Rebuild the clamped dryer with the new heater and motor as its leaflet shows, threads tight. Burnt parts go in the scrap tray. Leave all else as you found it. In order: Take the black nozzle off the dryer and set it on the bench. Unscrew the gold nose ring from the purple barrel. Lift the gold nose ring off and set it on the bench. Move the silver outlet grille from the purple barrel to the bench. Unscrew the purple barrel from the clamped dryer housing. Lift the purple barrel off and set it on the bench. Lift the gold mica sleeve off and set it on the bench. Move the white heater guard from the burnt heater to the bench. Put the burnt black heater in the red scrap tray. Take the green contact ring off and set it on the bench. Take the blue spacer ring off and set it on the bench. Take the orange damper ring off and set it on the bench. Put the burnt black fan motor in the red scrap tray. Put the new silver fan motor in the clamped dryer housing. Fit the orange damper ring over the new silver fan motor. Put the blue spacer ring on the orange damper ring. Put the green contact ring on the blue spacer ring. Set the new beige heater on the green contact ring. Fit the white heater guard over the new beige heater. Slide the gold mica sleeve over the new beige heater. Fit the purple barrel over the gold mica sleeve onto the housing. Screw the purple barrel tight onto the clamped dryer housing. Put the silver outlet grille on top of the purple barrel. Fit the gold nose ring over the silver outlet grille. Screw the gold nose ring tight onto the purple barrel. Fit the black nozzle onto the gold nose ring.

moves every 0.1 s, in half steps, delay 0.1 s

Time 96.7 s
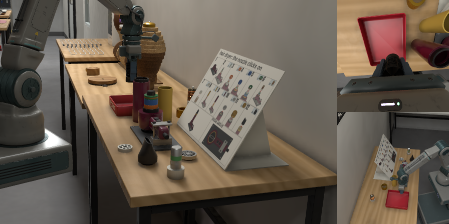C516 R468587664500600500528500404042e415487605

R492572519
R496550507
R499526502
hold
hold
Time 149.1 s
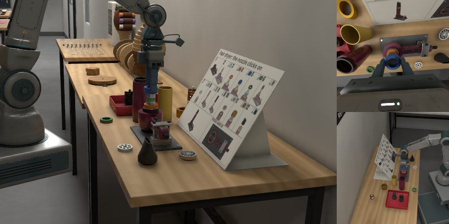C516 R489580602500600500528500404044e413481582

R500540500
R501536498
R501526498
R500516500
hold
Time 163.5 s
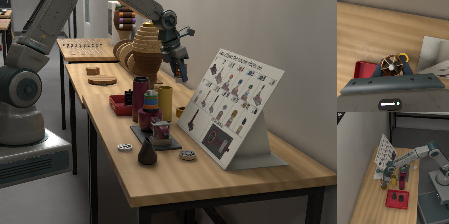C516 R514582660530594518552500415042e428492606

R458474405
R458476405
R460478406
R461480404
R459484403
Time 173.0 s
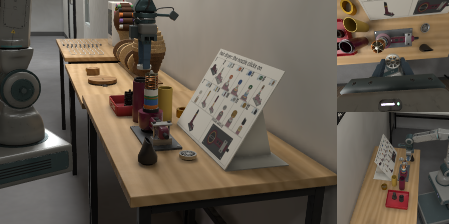C516 R486558594500600500529500404043e404478575

R518520543
R507516520
hold
R500500500
R501500498
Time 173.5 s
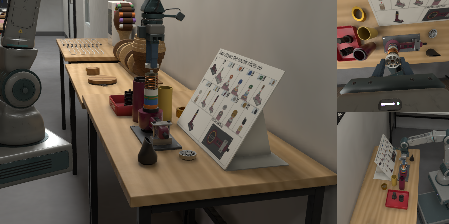C516 R489560602500600500529500404043e407479578

hold
hold
R498506499
R498514499
R501516498
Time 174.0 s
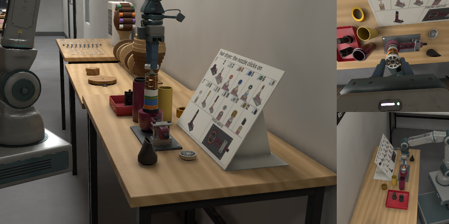C516 R489561602500600500529500404043e407479578

R501514498
R500508500
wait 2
R500500500
hold
R500506500
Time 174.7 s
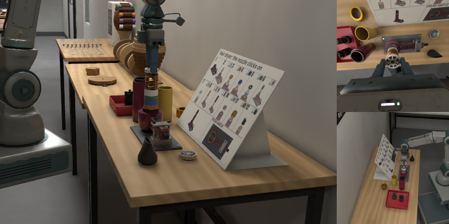C516 R489564602500600500529500404043e408479578

R500508500
R500506500
hold
hold
R500502500500500500521
hold
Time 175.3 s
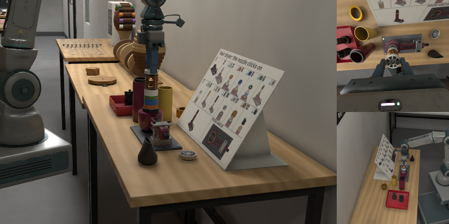C516 R489565602500600500529500404043e408479579

hold
hold
R500486500
R503460504
R507452520500500500508
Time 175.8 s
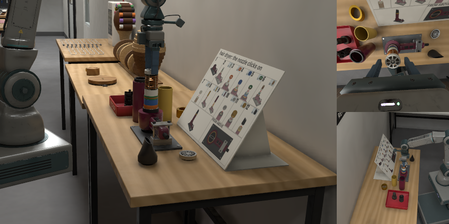C516 R489564602500600500529500404064e408479578

R516462543
R525488568
R531514587
R531538589
R532556585
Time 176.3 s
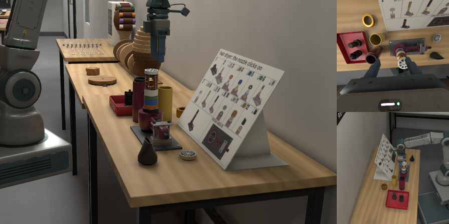C516 R494558616500600500529500404072e413481584

R525570572
R520580556
R512574536
R506556519
R502532505
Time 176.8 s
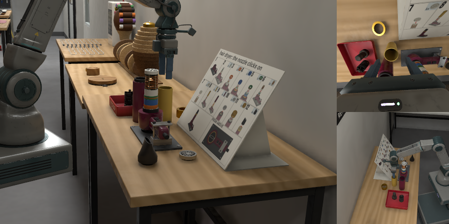C516 R500576633500600500529500404072e425488597

R500512500
hold
hold
hold
hold
R500520500
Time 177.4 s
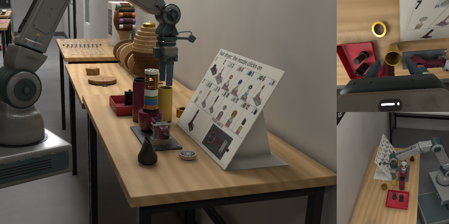C516 R500581634500600500529500404072e427489598

R500542500
R500558500
R500560500
R498556499
R500544500
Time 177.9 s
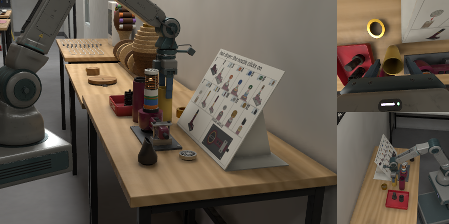C516 R500593634500600500529500404072e430491601

R500526500
R500512500
hold
hold
R500500500500500500476
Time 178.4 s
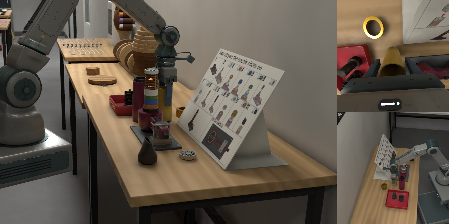C516 R500599634500600500529500404072e432493603

hold
hold
hold
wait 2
R500474500
R501448498
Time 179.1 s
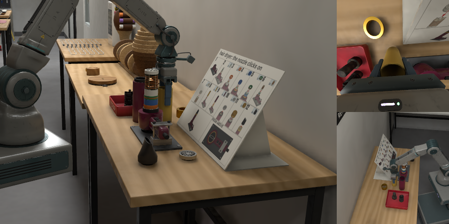C516 R500598634500600500529500404052e432493603

R499422497
R498408495
R497400489
R495398484
R493400480
